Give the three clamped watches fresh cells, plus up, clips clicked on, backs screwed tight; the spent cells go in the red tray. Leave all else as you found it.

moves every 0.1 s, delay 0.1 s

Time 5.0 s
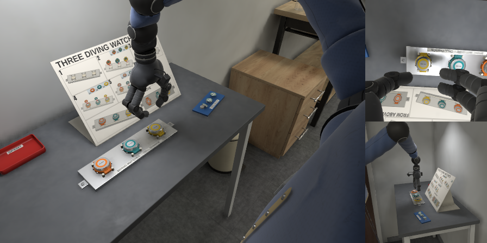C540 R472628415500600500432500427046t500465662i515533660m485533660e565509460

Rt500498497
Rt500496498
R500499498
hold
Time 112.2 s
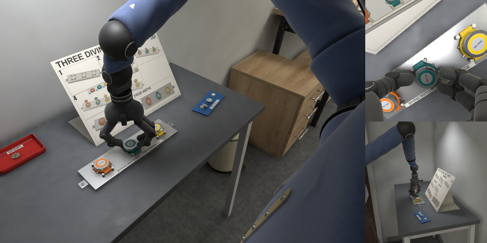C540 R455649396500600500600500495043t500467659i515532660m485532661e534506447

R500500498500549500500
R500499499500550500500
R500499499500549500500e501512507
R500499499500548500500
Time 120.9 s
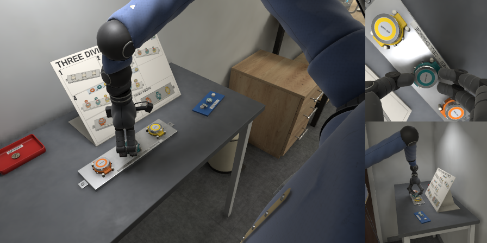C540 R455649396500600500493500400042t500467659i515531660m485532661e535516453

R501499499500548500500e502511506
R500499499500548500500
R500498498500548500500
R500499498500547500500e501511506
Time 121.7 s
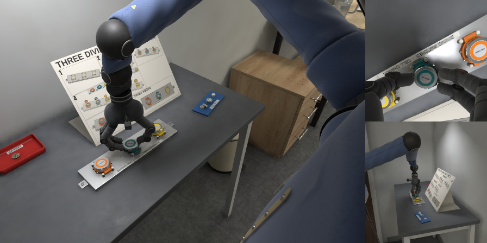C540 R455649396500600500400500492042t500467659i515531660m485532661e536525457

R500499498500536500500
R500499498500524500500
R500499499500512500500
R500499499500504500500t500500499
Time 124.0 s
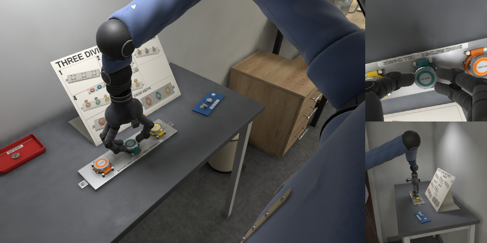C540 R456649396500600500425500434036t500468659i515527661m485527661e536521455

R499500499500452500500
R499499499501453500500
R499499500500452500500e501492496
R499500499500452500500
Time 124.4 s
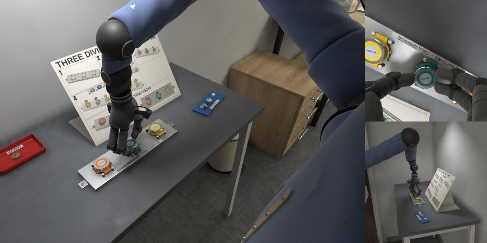C540 R456649396501600500487500401036t500468659i515527661m485527661e535517453

R499500499500452501500e501491495
R499500499500452501500
R499500499500452500500
R498500499501452500500e498491495
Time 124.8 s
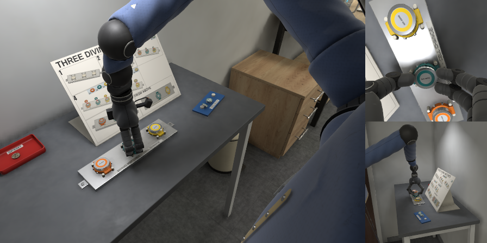C540 R456649396500600500555500416036t500468659i515527661m485527661e535513451

R498500499501453501500
R498500498500452501500e499490494
R499500498500450500500
R498500498500450500500
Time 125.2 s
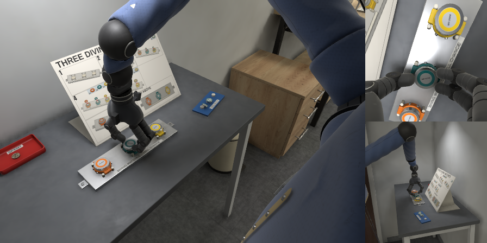C540 R456649396500600500596500474036t500468659i515527661m485527661e534508448

R499500498500452500500e499491494
R499500498500451501500
R499500498501450501500e498490492
R499500498500454501500
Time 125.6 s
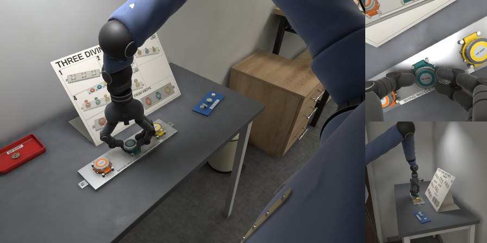C540 R456649396500600500589500545036t500468659i515527661m485528661e534503444

R499500498500466500500
R499499498500478500500
R499497498500490500500
R499496498
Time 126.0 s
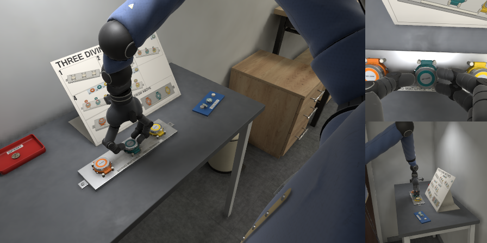C540 R455649396500600500568500573036t500468659i515527661m485528661e534501443

R500496498e502497499
Re501498499
hold
R500499498500500500500
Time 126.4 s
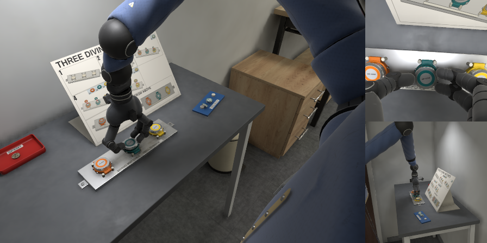C540 R455648396500600500568500573036t500468659i515527661m485527661e534500442

R500498499
R500495499
R502492498
R507489496
R516488494
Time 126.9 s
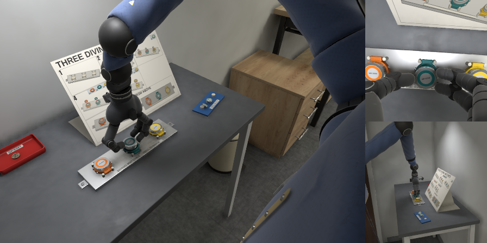C540 R456646396500600500568500573036t500468659i515527661m485527661e536498442

R529490492
R539495490
R540499490e522497508
R534503491e516498506
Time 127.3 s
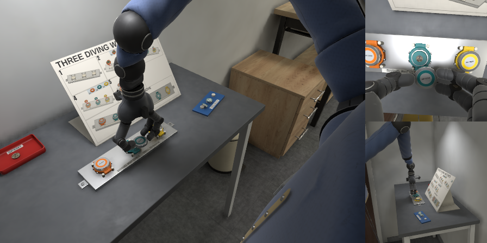C540 R469643392499600500568501573036t500468659i515527661m485527661e545496445

R526509492
R519515493
R512521495
R506522497e494527516
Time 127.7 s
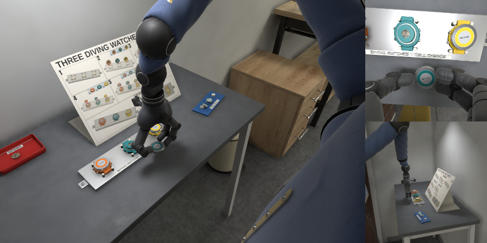C540 R479648390500600500568500573036t500468659i515527661m485527661e546499447

R503519498e495530517
R502513499e497524513
R501508499e498514508
R500504498
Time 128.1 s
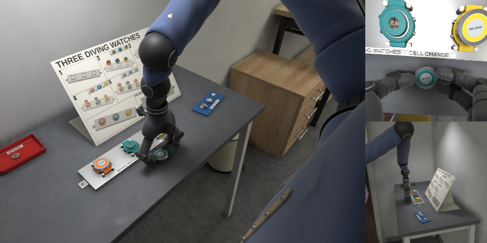C540 R481656390500600499568500573036t500468659i515527661m485527661e544508452

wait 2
R500501499
hold
Rt500507498i500493498m500493498
Rt500502500i500498500m500498500
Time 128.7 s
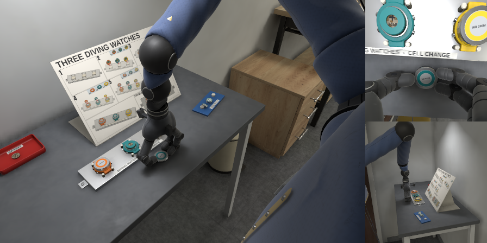C540 R481657390500600500568500573037t500468659i515527661m485527661e544508452

Rt500499500i500501500m500501500
Rt500497500i500503500m500503500
Rt500496500i500504500m500504500
Rt500496500i500504500m500504500
Ri500504500m500504500
Rt500501500
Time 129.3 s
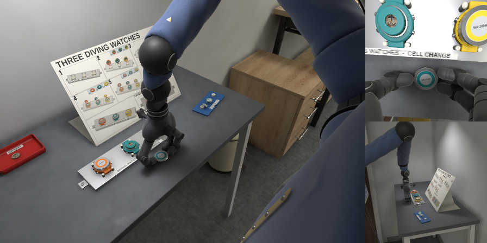C540 R480657390500600500568500573044t500464659i515531661m485531661e544508453

Rm500501499
Ri500500499
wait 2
R500496499
R500493498500501500500
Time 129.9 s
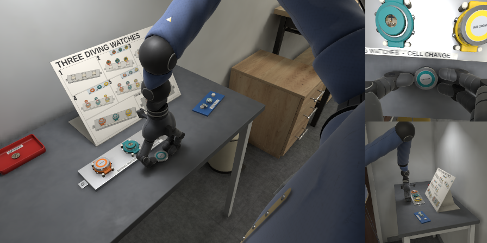C540 R481657390500600500568500573044t500466659i515532660m485533660e544508452

R500490498500508500500
R500488498500518500500
R499486499500531500500e513524518
R498484499500542500500e514535524
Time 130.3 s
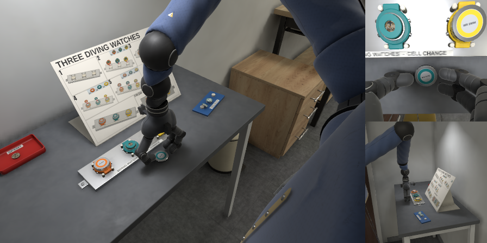C540 R480653389500600500580500560044t500466659i515532660m485533660e547510455

R497484501500548500500
R494484501501549500500
R491486499501549499500
R489489500500550499500e499500500
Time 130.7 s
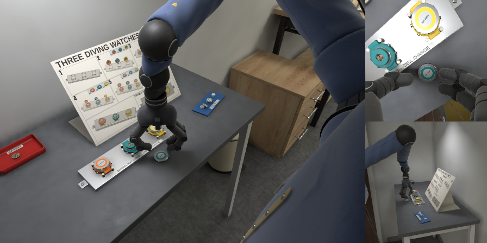C540 R479647390499600500600501494044t500466659i515532660m485533660e549515458

R487492502500549500500e499501501
R485493504500549500500e497504501
R482495504500549500500e493498496
R476497504500551500500e488498494
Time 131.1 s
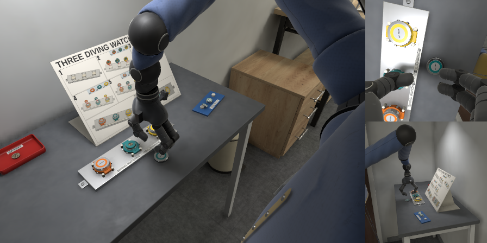C540 R473643392500600500570500428044t500466659i515532660m485533660e547514457

R472498505500552500500e485505497
R472500506500552500500e485511500
R475502506500552500500e487513501
R481504504500552500500e489515502
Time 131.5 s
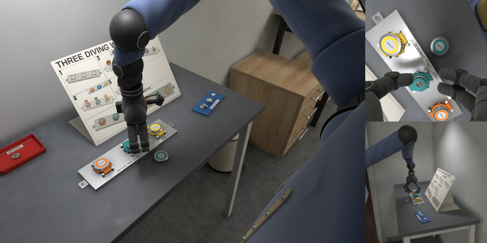C540 R461644395501600500500500400044t500466659i515532660m485533660e540517456

R486504502501550501500e492515503
R491505500501541501500e494514504
R495505499500530500500e497512504
R499503499500516500500
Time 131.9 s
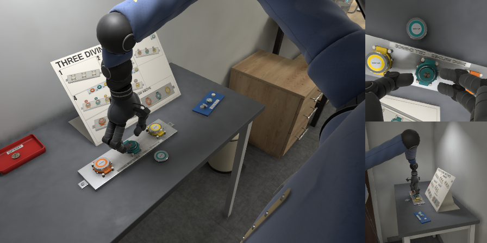C540 R456646396500600500439500421044t500466659i515532660m485533660e537522456

hold
hold
hold
hold
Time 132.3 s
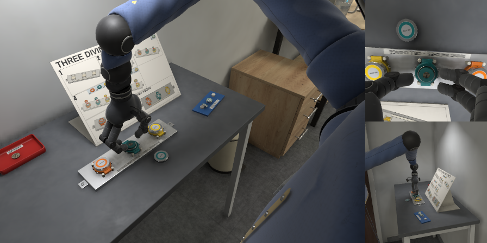C540 R456647396500600500432500427044t500466659i515532660m485533660e537522456

R500503499t500506500i500495500m500495500
R500507498
R500507498m500495500
R500504499t500500499i500499500m500499500
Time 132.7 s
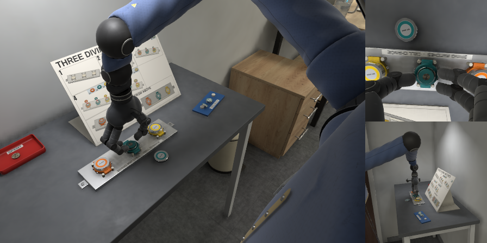C540 R456649396501600500432500427035t500471659i515528660m485528660e536524457

R500502499t500503498i500498499m500498499
Rt500499500i500499500m500499500
Rt500503499i500496499m500496499
Rt500500501i500499500m500499500
Rt500502500i500499500m500499500
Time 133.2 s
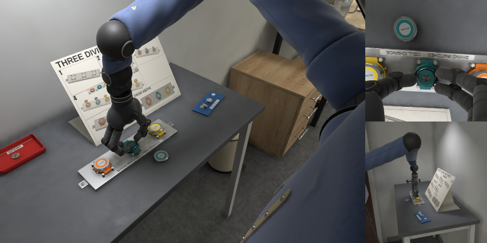C540 R456650396500600500432500427030t500473658i515525659m485526659e536525457

Rt500503501i500496501m500496501
Rt500504501
Ri500496501m500496501
Rt500504500i500495500m500495500
Rt500498500i500495500m500495500
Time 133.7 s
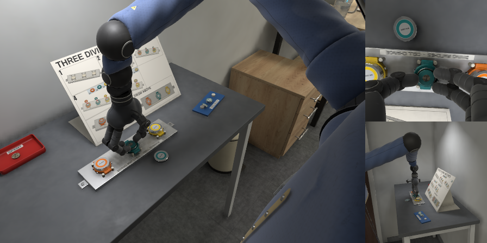C540 R456650396500600500432500427023t500476659i515522660m485522660e536525457

Ri500495500m500495500
Rt500501499i500498499m500498499
Rt500505498i500497498m500497498
Rt500509496i500495496m500495496
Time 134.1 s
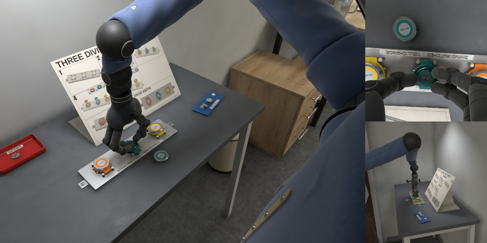C540 R455650396500600500432500427022t500475659i515519661m485519661e536525457

Rt500509496i500493496m500494496
Rt500509496i500491496m500492496
hold
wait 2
R500496499
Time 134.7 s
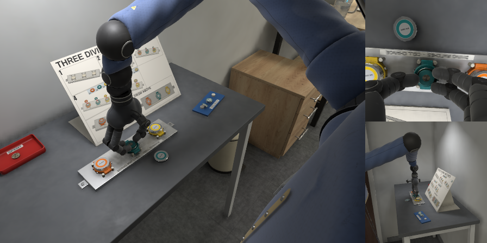C540 R456650396500600500432500427021t500476658i515520660m485520660e536525457

R500493498
R501488496
R502485493
R505486485
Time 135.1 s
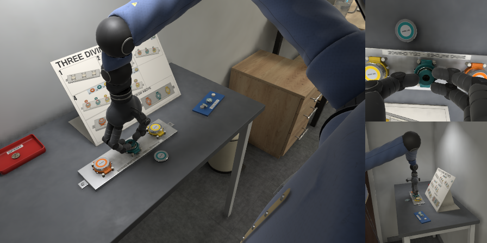C540 R456646395500600500432500427021t500476659i515520661m485520660e537522456

R508489475e496492495
R511494466e490494493
R512498461e485497491
R512502464
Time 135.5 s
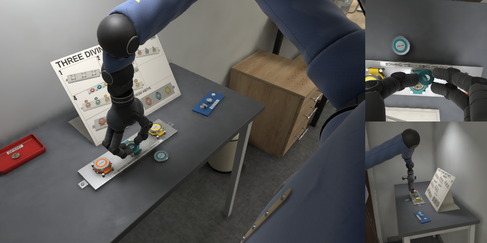C540 R460643382500600500432500427021t500476659i515520661m485520660e532519453

R510505471
R507511478
R505517484
R503521490
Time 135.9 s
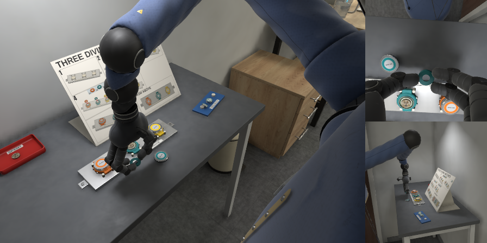C540 R463648373500600500432500427021t500476659i515520661m485520660e526522451

R502522494e492516503
R501518497e495513503
R500512498e497510502
R500508499
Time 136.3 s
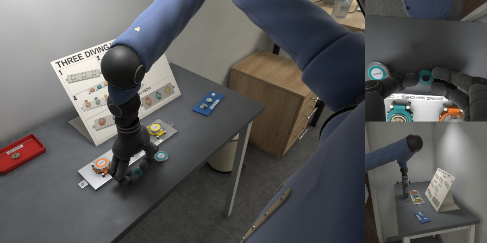C540 R464656371500600500432500427021t500476659i515520661m485520660e522527451

R500505499
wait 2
Rt500505498i500496498m500496498
Rt500500499i500499500m500499500
Rt500498500i500502500m500502500
Rt500497500i500503500m500503500
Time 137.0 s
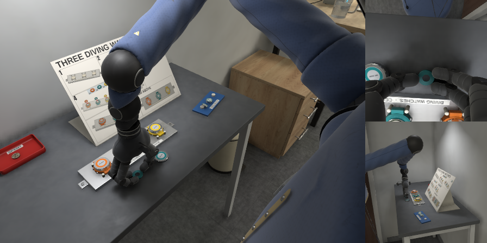C540 R464658371500600500432500427022t500476658i515520661m485520660e522528451

Rt500497500i500504500m500504500
Rt500499500
hold
Rm500502500
